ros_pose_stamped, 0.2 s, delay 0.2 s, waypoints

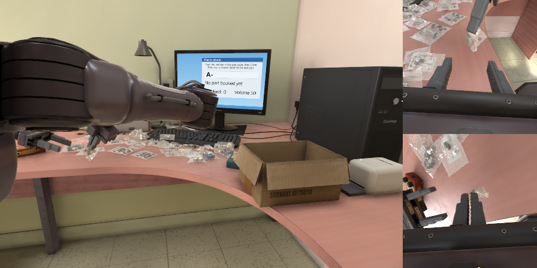R 575 -70 62, 33 52 -79, -34 -71 -61, 3. L 592 41 57, -11 -93 -34, -99 12 0, 56. Camera -236 -384 321, 96 -10 -26, -10 -99 1
right_pose: {position: {x: 0.5745, y: -0.0701, z: 0.0621}, orientation: {x: -0.919, y: 0.223, z: -0.106, w: 0.307}}
right_gripper: {position: 0.0031}
left_pose: {position: {x: 0.5922, y: 0.0412, z: 0.0573}, orientation: {x: 0.543, y: -0.612, z: 0.380, w: 0.431}}
left_gripper: {position: 0.0556}

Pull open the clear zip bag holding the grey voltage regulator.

right_pose: {position: {x: 0.5747, y: -0.0700, z: 0.0618}, orientation: {x: -0.920, y: 0.218, z: -0.112, w: 0.305}}
right_gripper: {position: 0.0052}
left_pose: {position: {x: 0.5922, y: 0.0410, z: 0.0579}, orientation: {x: 0.543, y: -0.612, z: 0.380, w: 0.431}}
